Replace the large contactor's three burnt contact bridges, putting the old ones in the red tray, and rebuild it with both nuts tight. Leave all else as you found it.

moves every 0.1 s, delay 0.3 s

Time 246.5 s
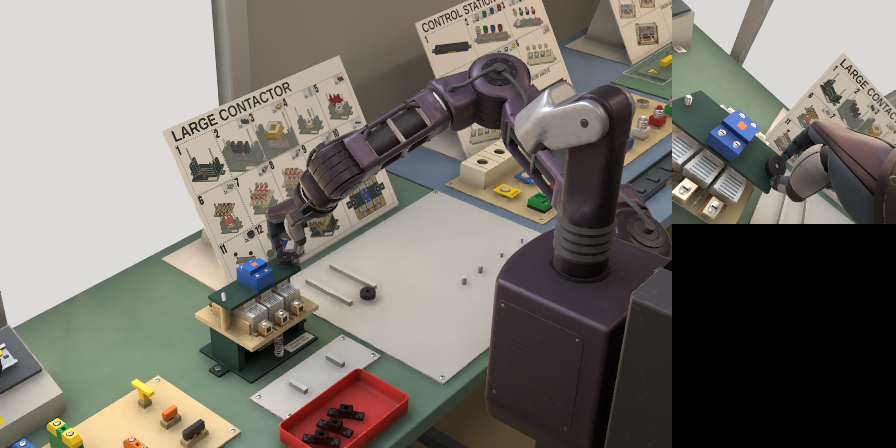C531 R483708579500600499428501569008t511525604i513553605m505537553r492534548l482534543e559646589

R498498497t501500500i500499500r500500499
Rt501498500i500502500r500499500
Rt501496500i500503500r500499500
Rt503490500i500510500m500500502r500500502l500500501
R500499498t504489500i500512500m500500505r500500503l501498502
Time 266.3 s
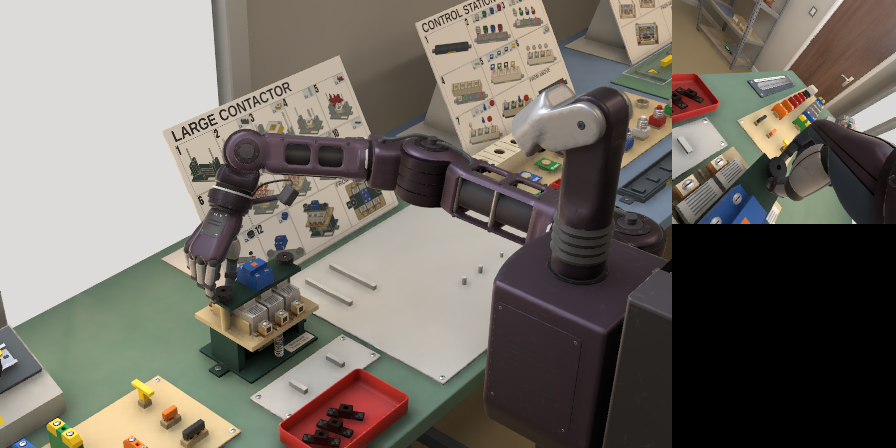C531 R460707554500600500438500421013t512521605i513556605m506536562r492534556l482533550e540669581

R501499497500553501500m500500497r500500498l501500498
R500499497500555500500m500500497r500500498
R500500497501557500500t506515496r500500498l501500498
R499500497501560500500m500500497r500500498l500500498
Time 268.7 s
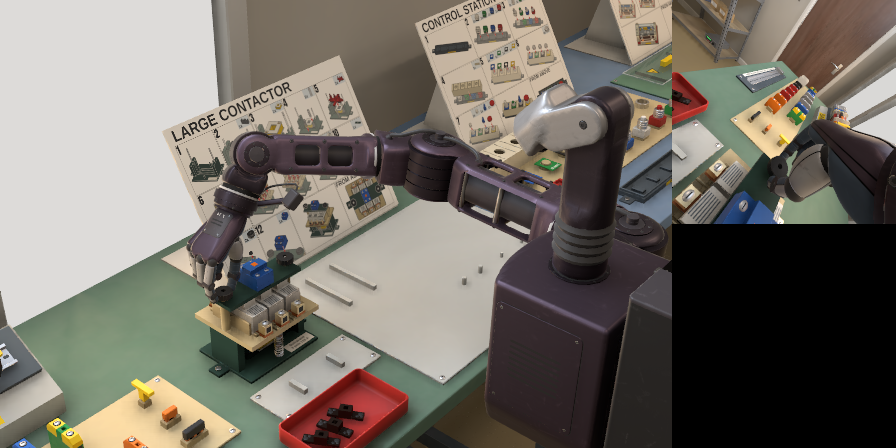C531 R460707554501600499451500413012t513522605i513556606m506536562r492533555l482533550e535671577

R500500498500553500500t503514496i503482495
R500499499501553501500m500500497r500500498l501501498
R500500499501554500500t503515496i502484495m500500497r500500498l501500498e497469487
R500500498501556500500r500500498l500500498
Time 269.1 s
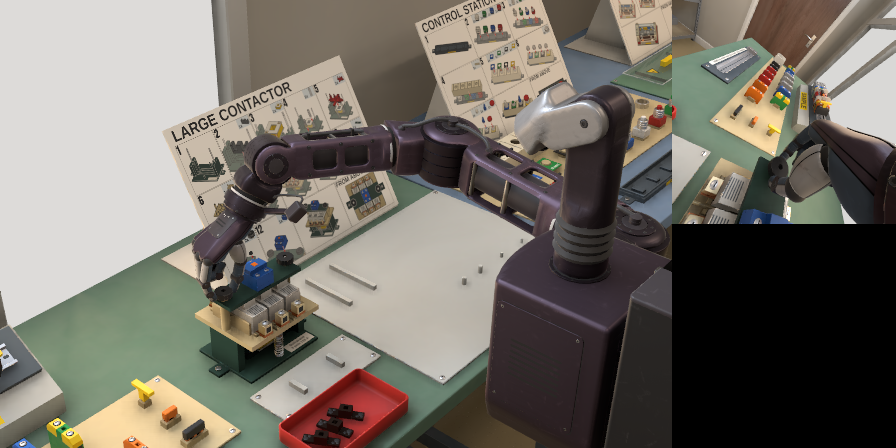C531 R461707554501600500409501459010t512524604i513555605m506537560r492534553l482533549e545661584

R500500498501559500500m500500497r499500498l500500498
R500500498501560501500e474483462
R499500499501561500500m500500497r500500498l500500498
R500500499501562499500e469491447
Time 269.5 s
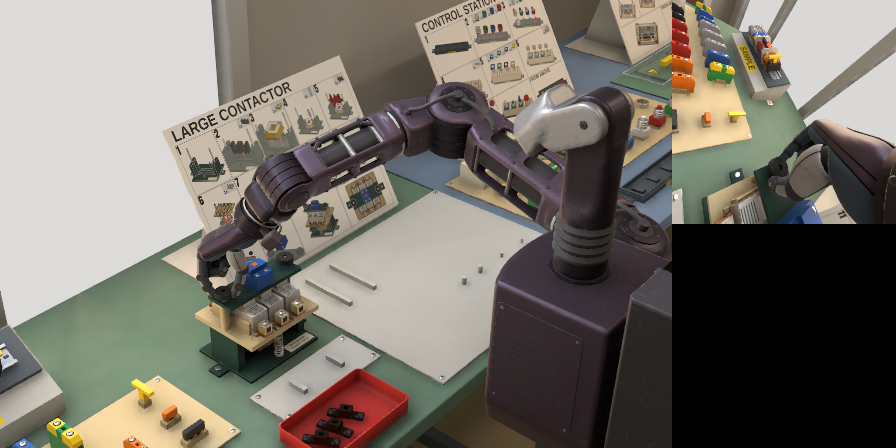C531 R461707554501600499403501523010t512523604i513555605m506537557r492534551l483533547e543652580

R500500498501547499500t503510497i502490497l500500499e477486448
R500500498502505500500t501503500i500498500m500500501r500500501l500500501e497493489
R500500499501465500500t500499500i500502500e516507533
R500500500500444500500t500496500i500503500
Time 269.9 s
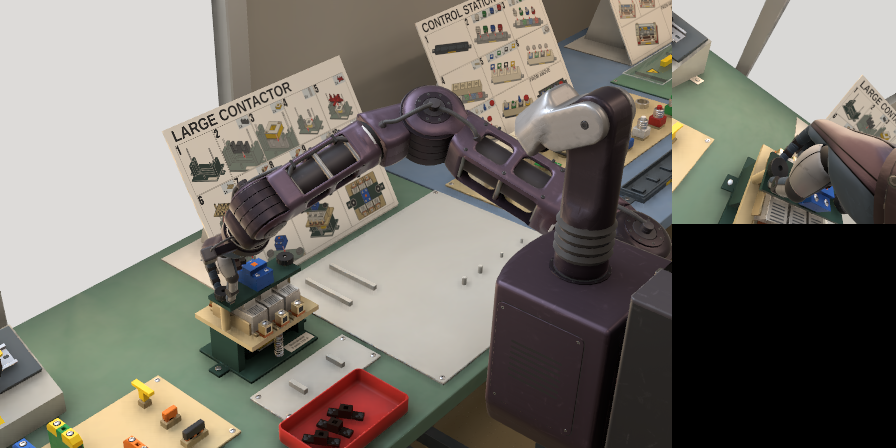C531 R461707554500600499460501592010t511523604i513554605m506537554r492534549l482533544e530646559

R500499500500439500500t500499500i500499500
R500499499500438501500t499498500i500501500
R500499499500439501500t500499500i500501500e524519535
R500499500500442501500
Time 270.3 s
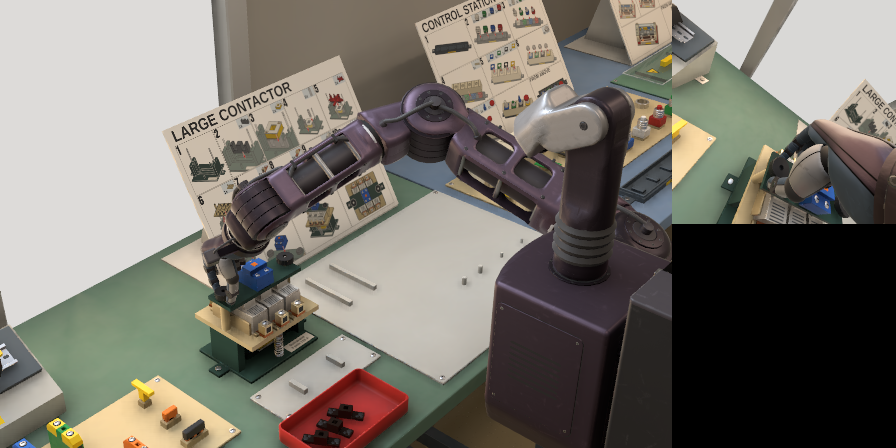C531 R461708554501600500425501566015t512520604i512558605m506537555r492534550l482533545e538649573

R500499500500445501500i500502500m500500503r500500502l500500501
R499499499500446501500m500500505l500500503e499542510
R499499500499447500500t501502500i500499500m499500507r500500505
R500500499500445500500t501505500i500494500l500500504
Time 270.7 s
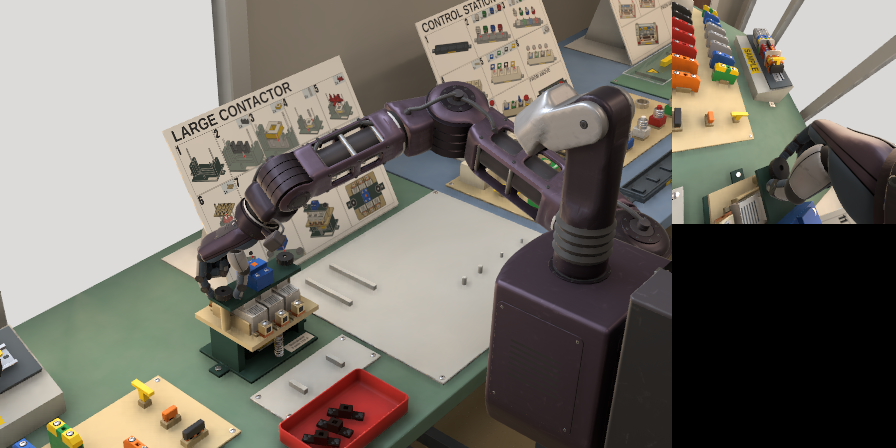C531 R461708554501600500400501500016t511519604i512558605m506537555r492534550l482533545e544655582

R500501499500444500500t501505500e469515469
R500500497500455501500t500505500i500494500
R500499497500475501500t500502500i501494499e483496478
R501499499t501510497i502490497m500500498r500500499l501500498
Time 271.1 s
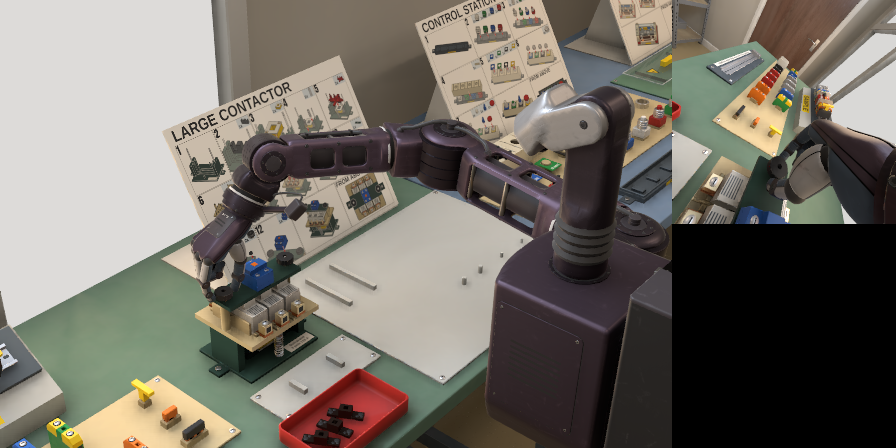C531 R461707555501600500433500426013t512522604i512557606m505536562r492533555l482533549e537671579

Rt502517495i503486495m500500497r500500497
Rt501513496i502489496
R500499499501504500500t500507498i500493498m500500497l500500498
R501499499501522500500i500493498m500500497r500500498l500500498e519492521
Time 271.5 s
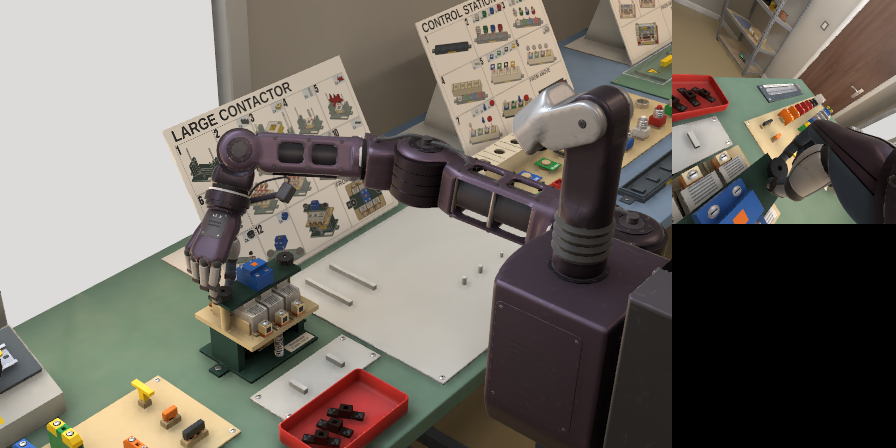C531 R460708554500600499460499408011t513523605i513555606m505537562r492534555l482533549e533670573

R501499500501542500500r500500498
R502499500500553500500t501509498m500500497r500500498l500500498
R501499500499554501500t501510498i501490498r500500498e523463514
R500499499499552501500t502511497i502488497m500500498r500500498l500501498
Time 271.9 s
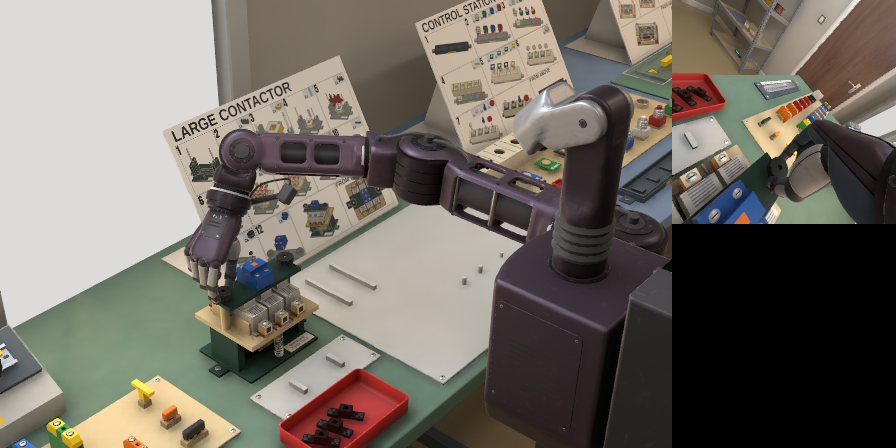C531 R460708554500600501443501418011t512522604i513555605m505537558r492533552l482533547e539667580

R501499499500550501500t502513496i502486496m500500498
R501500499500550500500t502514496i502485495r499501498l500501498
R501500499500553500500t502512497i502487496m500501498e489474475
R500499499500556500500t501508498i501491498
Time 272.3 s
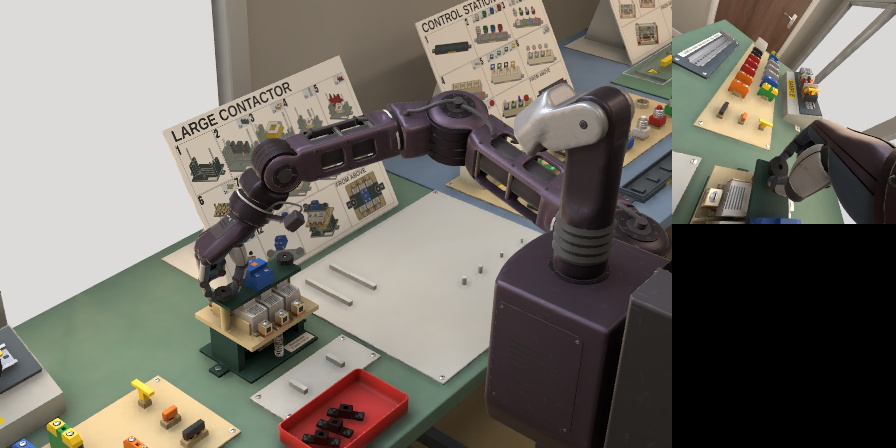C531 R461708555500600500403500476011t512523604i513556606m505537555r492533549l482534545e545650581

R500499499500559500500t501507498i501492498r500501499l500501499
R500499499500560500500t501509498i500490498e472507468
R500500499500562500500t501507498i500493498r500502500
R501500499500553500500t501506499i501495499r500501500e473507459
